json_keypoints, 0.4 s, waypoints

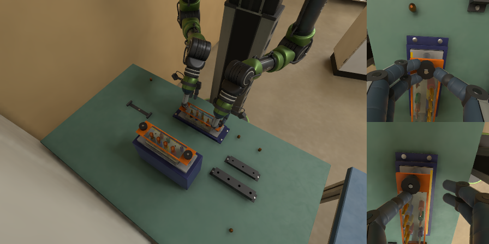R 373 -30 84, 0 1 -100, -99 -14 0, 47, tips 0 -34 146, 12 31 147, -12 31 146. L 403 134 81, 0 0 -100, 100 -5 0, 15, tips 0 16 144, 12 -19 145, -12 -14 146. Base. Camera 826 255 763, -43 -31 -85, -56 83 -2
{"right": {"points": [372.7, -31.1, 204.5, 406.0, -25.6, 84.5, 339.5, -34.8, 84.4], "thumb": [0.0, -33.5, 145.5], "index": [11.5, 30.8, 146.7], "middle": [-11.5, 30.6, 146.5]}, "left": {"points": [402.7, 134.5, 201.2, 420.7, 133.3, 81.3, 385.5, 135.0, 81.2], "thumb": [0.0, 16.2, 144.3], "index": [11.5, -18.7, 145.2], "middle": [-11.5, -13.5, 145.8]}, "base": [0.0, 0.0, 0.000]}

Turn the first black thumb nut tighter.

{"right": {"points": [373.7, -67.3, 203.2, 404.6, -63.0, 83.1, 342.2, -71.4, 83.3], "thumb": [0.0, -29.1, 145.4], "index": [11.5, 31.4, 146.7], "middle": [-11.5, 30.7, 146.4]}, "left": {"points": [402.7, 134.8, 197.8, 412.8, 134.5, 77.8, 392.5, 135.6, 77.8], "thumb": [0.0, -4.1, 135.4], "index": [11.5, 6.2, 133.5], "middle": [-11.5, -5.0, 142.9]}}
